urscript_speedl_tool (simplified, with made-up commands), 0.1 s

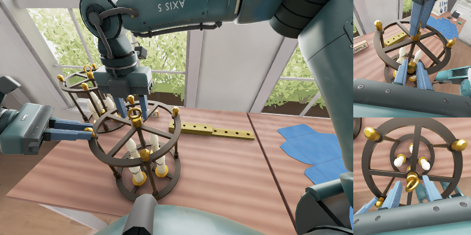R -114 224 275, 0 100 0, 100 0 -6, 48. L -230 244 228, 80 50 34, 38 1 -92, 20. Base. Camera 517, 0 66 75, 100 0 0

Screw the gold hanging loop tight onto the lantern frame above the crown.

right: speedl(in_tool([-0.002, 0.000, 0.006, 0.00, 0.00, -1.99]), a=5)
right: rq_move(144)
left: speedl(in_tool([0.000, 0.000, 0.000, 0.00, 0.00, 0.00]), a=5)
left: rq_move(218)
set_base([0.000, 0.000, 0.00])
